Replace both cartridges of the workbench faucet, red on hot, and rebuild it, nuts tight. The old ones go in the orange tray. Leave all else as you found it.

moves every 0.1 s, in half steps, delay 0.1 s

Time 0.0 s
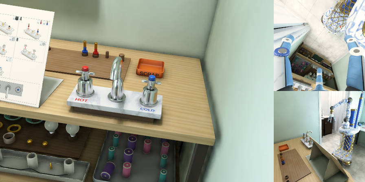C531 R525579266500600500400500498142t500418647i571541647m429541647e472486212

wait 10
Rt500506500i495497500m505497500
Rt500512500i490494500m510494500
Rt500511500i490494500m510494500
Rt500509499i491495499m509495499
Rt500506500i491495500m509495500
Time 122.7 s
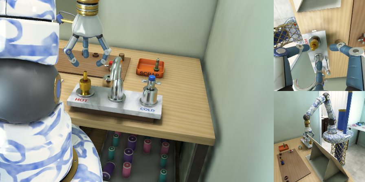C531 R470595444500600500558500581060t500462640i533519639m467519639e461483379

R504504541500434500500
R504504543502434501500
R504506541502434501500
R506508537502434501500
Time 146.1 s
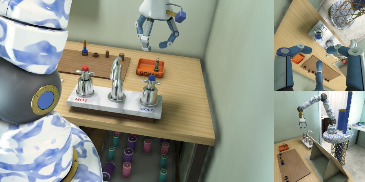C531 R518580432500600500401500486044t500470632i526515632m474515632e480481369

R504564499
R502558501
R500546500
R500530500
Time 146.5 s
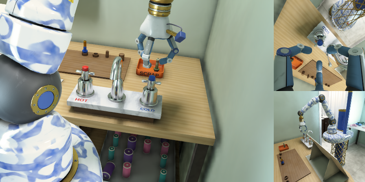C531 R518591432500600500401500486044t500470632i526515632m474515632e483484373

R500518500
R500508500
hold
hold
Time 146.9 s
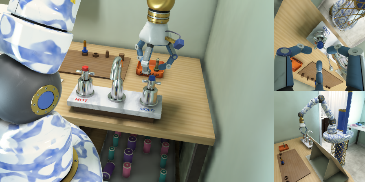C531 R518593432500600500401500486044t500470632i526515632m474515632e484485374

R499508498500502500500
R499518498500504500500
R498532499500504500500
R498542499500504500500
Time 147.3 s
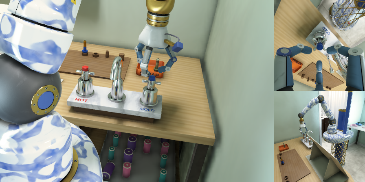C531 R518597432500600500401500488044t500470632i526515632m474515632e485486376

R499548498
R501544498
R503534497
R506522493t500504500i498499500m502499500
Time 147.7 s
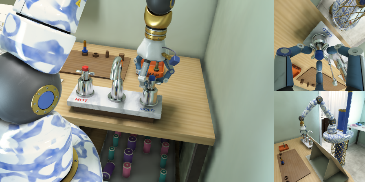C531 R518607431500600500401500489043t500470632i526515632m474515632e487489379

R507510490t500506500i496498500m504498500
R508502488i496498500m504498500
Rt500504500i496498500m504498500
Ri496498500m504498500
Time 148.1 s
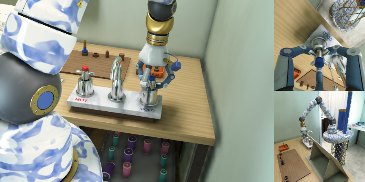C531 R519608430500600500401500489033t500477632i521512632m478512632e488489379

Rt500502500i496498500m504498500
R500500500t500502500i496498500m504498500
Rt500503500i496498500m504498500
Rt500503500i496497500m504497500
